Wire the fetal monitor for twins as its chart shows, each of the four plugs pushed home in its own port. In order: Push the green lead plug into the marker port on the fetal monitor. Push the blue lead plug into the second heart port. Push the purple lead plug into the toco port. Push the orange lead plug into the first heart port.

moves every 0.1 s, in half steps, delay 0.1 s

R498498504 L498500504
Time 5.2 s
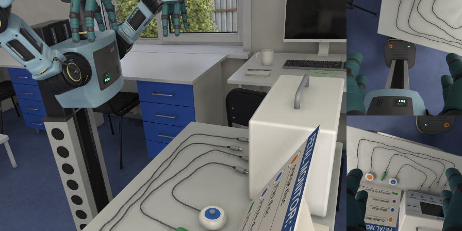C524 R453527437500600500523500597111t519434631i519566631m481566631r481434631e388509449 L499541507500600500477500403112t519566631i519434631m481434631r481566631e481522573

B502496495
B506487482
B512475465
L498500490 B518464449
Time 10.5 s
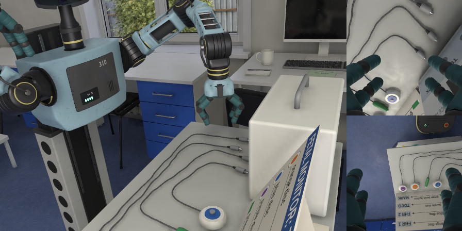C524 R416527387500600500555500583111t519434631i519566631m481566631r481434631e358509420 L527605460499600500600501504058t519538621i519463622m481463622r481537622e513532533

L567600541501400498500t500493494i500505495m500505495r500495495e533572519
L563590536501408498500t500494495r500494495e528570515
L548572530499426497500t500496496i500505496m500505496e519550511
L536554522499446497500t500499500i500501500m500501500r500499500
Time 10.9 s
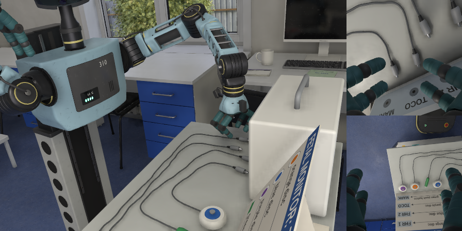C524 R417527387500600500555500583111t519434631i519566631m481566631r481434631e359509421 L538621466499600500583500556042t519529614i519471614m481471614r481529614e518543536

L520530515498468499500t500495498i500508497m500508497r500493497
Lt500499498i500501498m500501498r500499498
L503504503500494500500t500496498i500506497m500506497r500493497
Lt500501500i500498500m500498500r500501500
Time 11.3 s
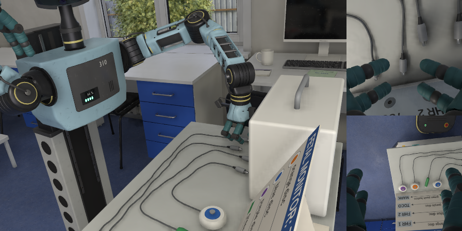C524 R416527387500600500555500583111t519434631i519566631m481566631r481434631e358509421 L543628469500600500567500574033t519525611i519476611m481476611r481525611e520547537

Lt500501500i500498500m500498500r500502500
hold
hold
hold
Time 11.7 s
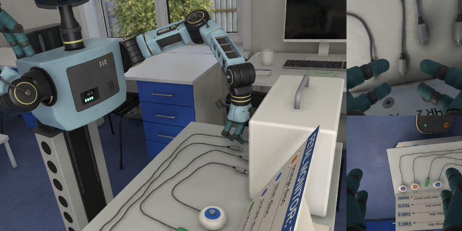C524 R416527387500600500555500583111t519434631i519566631m481566631r481434631e358509421 L543628469500600500567500575036t519526611i519474611m481474611r481526611e520547537

L498498504
hold
L498498504
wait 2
L497516501500498500500t500499499i500502499m500502499r500498499
L496538500t500496498i500506497m500506497r500493497
L494562499502498501500i500503499m500503499r500496499e507540488
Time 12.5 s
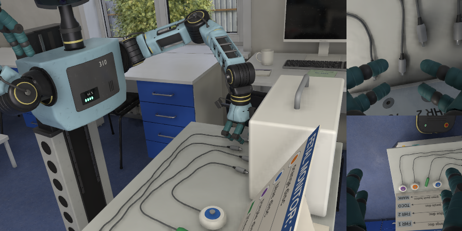C524 R416527387500600500555500583111t519434631i519566631m481566631r481434631e358509421 L543628469500600500567500575036t519526610i519474611m481474611r481526610e520547537

L492576499t500496499i500503499m500503499r500496499e510554487
L494574499t500498499i500504499m500504499r500497499
L495564502t500497498i500508497m500508497r500493497
L497552503t500499500i500502499m500502499r500498499
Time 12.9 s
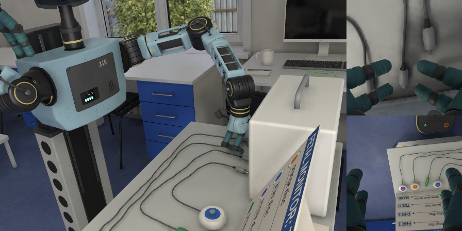C524 R417527387500600500555500583111t519434631i519566631m481566631r481434631e358509421 L542639468499600501566500575027t519522609i519478609m481478609r481521609e521554535

L497542503t500496499i500505498m500505498r500495498
L497528501t500500502i500498502m500498502r500502502
Lt500500501
Lr500503502
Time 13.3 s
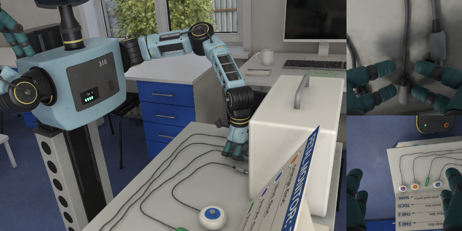C524 R416527387500600500555500583111t519434631i519566631m481566631r481434631e358509420 L542646469499600501566500575020t519519608i519483607m481483607r481517607e521558534

L499500502t500495501i500504501m500504501r500496501
Lt500495500
Lt500495500i500505500
Lt500495500i500505500m500505500r500495500
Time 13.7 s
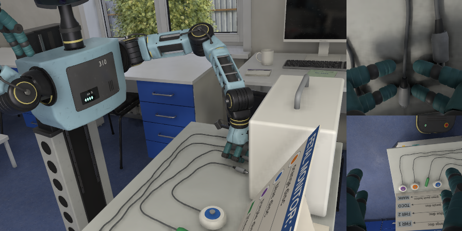C524 R416527387500600500555500583111t519434631i519566631m481566631r481434631e358509420 L542647468499600501566500575016t519516609i519484609m481484609r481516609e521558534

Lt500495500i500505500m500499500r500501500
Lt500495500i500505500m500499500r500501500
Lt500495500i500505500m500499500
Lt500495500i500505500
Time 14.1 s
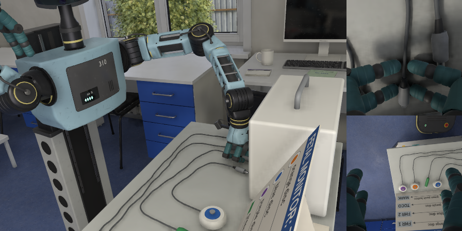C524 R416527387500600500555500583111t519434631i519566631m481566631r481434631e358509420 L542647468499600501566500575005t519511609i519489609m481485609r481515609e521558534

Lt500495500i500505500
Lt500495500i500505500
Lt500498498i500504497m500503498r500497498
Lt500493494i500511492m500511494r500489494
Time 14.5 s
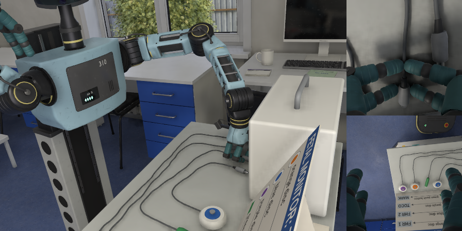C524 R416527387500600500555500583111t519434631i519566631m481566631r481434631e358509420 L542646468499600501566500575000t519507610i519492610m481485609r481516609e521558534

Lt500489490i500516485m500517488r500483488
Lt500488489i500517484m500517487r500483487
Lt500489490
Lt500490491i500515487
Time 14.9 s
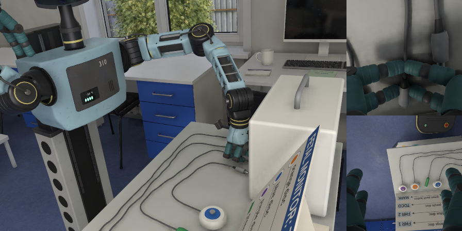C524 R416527387500600500555500583111t519434631i519566631m481566631r481434631e358509420 L542647468499600501566500575000t519505608i519494608m481488608r481513608e521558534

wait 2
L499490502
L499478502
L498454499
L496436494500498500500
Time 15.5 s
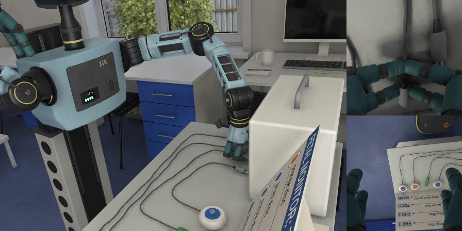C524 R417527387500600500555500583111t519434631i519566631m481566631r481434631e358509420 L542645468499600501566500575000t519505608i519494608m481488608r481513608e521557534

L485432469500492500500
L471440441500486500500
L459460410498478499500
L451478389498474499500
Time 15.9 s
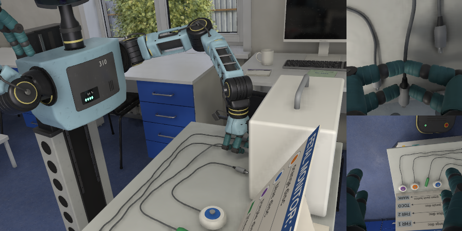C524 R416527388500600500555500583111t519434631i519566631m481566631r481434631e358509421 L540635463500600501563500578000t519505608i519495608m481488608r481513608e521553533

L448494381497474497500
L451502384497474497500
L465510406497480497500
L484514432497486497500
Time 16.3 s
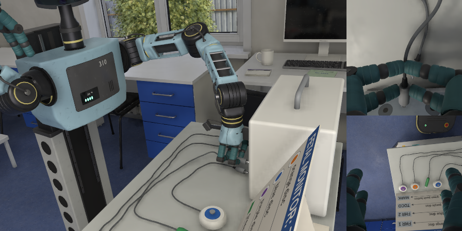C524 R416527387500600500555500583111t519434631i519566631m481566631r481434631e358509421 L532634445500600501551499586000t519505608i519495608m481488608r481513608e516554518

L495514461
hold
L502504496
hold
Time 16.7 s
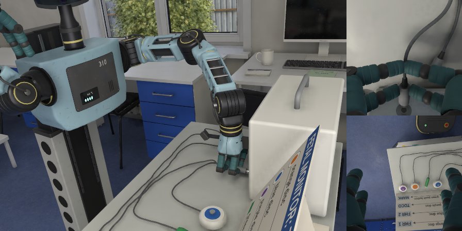C524 R416527387500600500555500583111t519434631i519566631m481566631r481434631e358509421 L531636438501600500547499588000t519505608i519495608m481488608r481513608e512558509

hold
hold
hold
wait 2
L500500504
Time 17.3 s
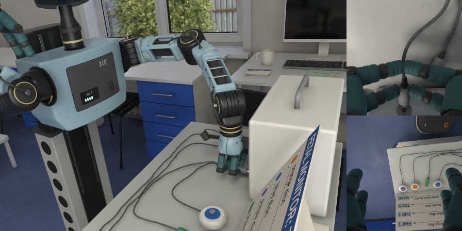C524 R416527387500600500555500583111t519434631i519566631m481566631r481434631e358509421 L531636438502600500547500588000t519505608i519495608m481488608r481513608e512558509

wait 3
L499498502
L503498499
L508498497500498500500
L511498494
L513498495
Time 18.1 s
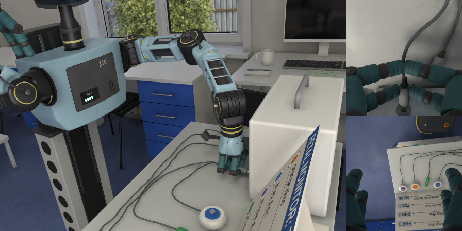C524 R416527387500600500555500583111t519434631i519566631m481566631r481434631e358509421 L532636438502600500547499588000t519505608i519495608m481488608r481513608e512558509

L514498493
L516498494
L518498493
L524498491
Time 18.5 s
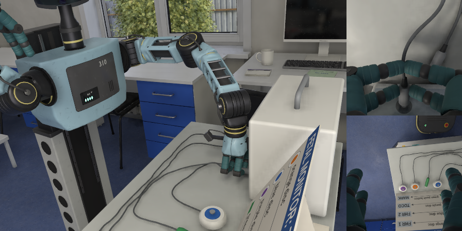C524 R416527387500600500555500583111t519434631i519566631m481566631r481434631e358509421 L534636436501600500546499589000t519505608i519495608m481488608r481513608e511560507

L524498491
L521500492
L512500497
L501498503
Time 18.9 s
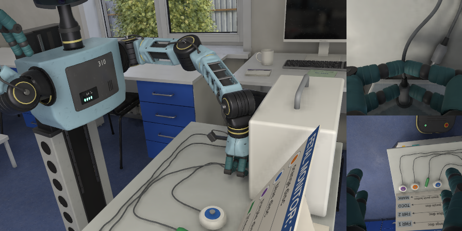C524 R416527388500600500555500583111t519434631i519566631m481566631r481434631e359509420 L536636435501600500546499589000t519505608i519495608m481488608r481513608e509562504

L498498505m500515488
L496500505
hold
hold
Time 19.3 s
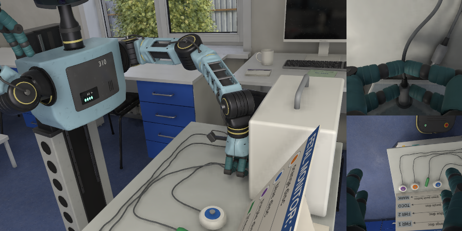C524 R417527387500600500555500583111t519434631i519566631m481566631r481434631e359509420 L536636435502600500546499589000t519505608i519495608m481488608r481513608e510561505

L498498504
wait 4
L496498505
hold
hold
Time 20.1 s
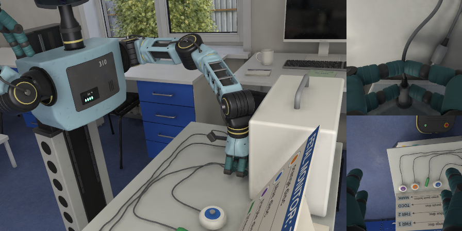C524 R416527387500600500555500583111t519434631i519566631m481566631r481434631e358509421 L536636435502600500546499589000t519505608i519495608m481488608r481513608e510561506

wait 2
Lt500492493i500512489m500513489r500486489
Lt500502498i500501496m500504496r500495495
Lt500512501i500487501m500493500r500506500
Lt500515501i500484501m500490501r500510501
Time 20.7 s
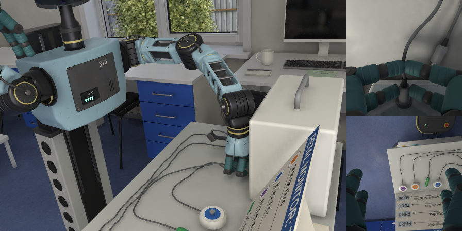C524 R417527387500600500555500583111t519434631i519566631m481566631r481434631e358509421 L536636435502600500546499589000t519507607i519494607m481487608r481513608e510561506

Lt500517502i500481502m500489502r500511502
Lt500510500i500489501r500508501
L501500503t500504501i500495501m500497501r500503501
hold
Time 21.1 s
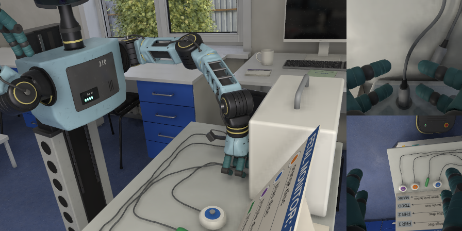C524 R416527387500600500555500583111t519434631i519566631m481566631r481434631e358509421 L535636436502600500546499589031t519524609i519476609m481477609r481524609e510561506

L498490505t500499500i500501500r500499500
L491472511499502502500
L493458521499510502500
L502456536499522502500
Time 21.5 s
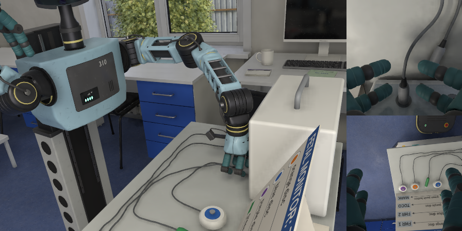C524 R416527387500600500555500583111t519434631i519566631m481566631r481434631e358509421 L535634436501600500547500588030t519523609i519477609m481477609r481523609e511560507

L513470550501534503500
L524490561501540503500
L528510560501536503500
L527522553501526503500
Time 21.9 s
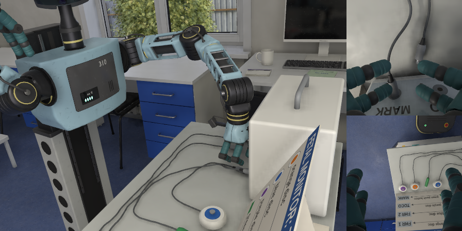C524 R416527387500600500555500583111t519434631i519566631m481566631r481434631e358509421 L537630443500600499561500579030t519523609i519477609m481477609r481523609e514556514

L519524541
hold
hold
hold
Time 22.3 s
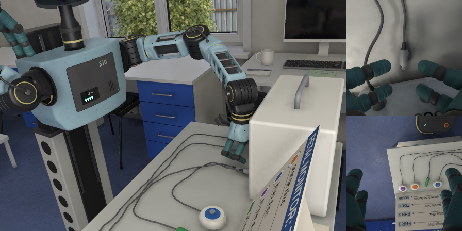C524 R417527387500600500555500583111t519434631i519566631m481566631r481434631e358509420 L540633449500600500568500574030t519523609i519477609m481477609r481523609e517557519

hold
L485516513i500501500m500501500r500499500
L472534525502502501500t500498499i500504498m500504498r500496498e505500513
L465552530t500499500i500501500m500501500r500499500e506504516
L467560529t500497499i500504498m500504498r500496498
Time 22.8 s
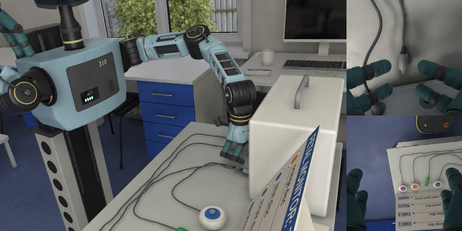C524 R416527387500600500555500583111t519434631i519566631m481566631r481434631e358509420 L538635450499600500568500573029t519523609i519478609m481478609r481522609e518557520

L478560521t500498501i500501501m500501501r500499501
L488552512t500498499i500504498m500504498r500496498
L495536507t500501501i500499501m500499501r500501501
Lt500500501i500499501m500500501r500501501
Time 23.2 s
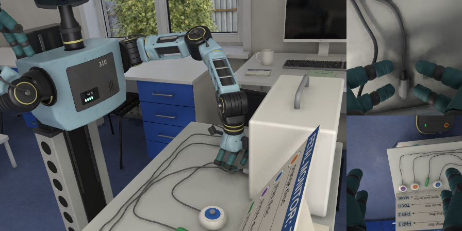C524 R416527387500600500555500583111t519434631i519566631m481566631r481434631e358509420 L534645454499600501568500573023t519520609i519481608m481480608r481520608e518559522

Lt500500501
Lt500495500i500504501m500504501r500496501
hold
L499502502502500501500t500495500i500505500m500505500
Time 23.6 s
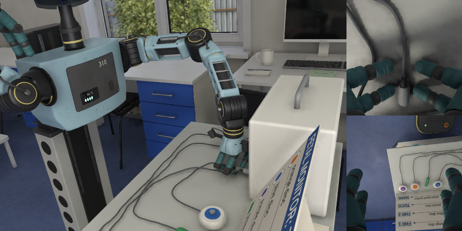C524 R416527387500600500555500583111t519434631i519566631m481566631r481434631e358509421 L534647454499600501568500573023t519519609i519480609m481481609r481519609e518560522

Lt500495500i500505500m500505500r500495500
Lt500495500i500505500
Lt500495500i500505500m500499500r500501500
Lt500495500i500505500m500499500
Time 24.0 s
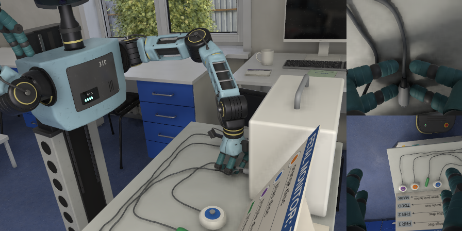C524 R416527387500600500555500583111t519434631i519566631m481566631r481434631e359509420 L534647454499600501568500573010t519513609i519487609m481485609r481514609e518560521

Lt500495500i500505500r500501500
Lt500495500i500505500
Lt500495500i500505500
Lt500499500i500501500
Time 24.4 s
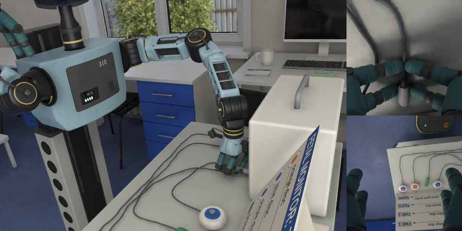C524 R416527387500600500555500583111t519434631i519566631m481566631r481434631e359509420 L534647454499600501568500573000t519508609i519491609m481485608r481515608e518560521

Lt500495496i500508494m500507496r500493496
Lt500491492i500514489m500514491r500486491
Lt500488490i500518484m500517487r500483487
Lt500489490
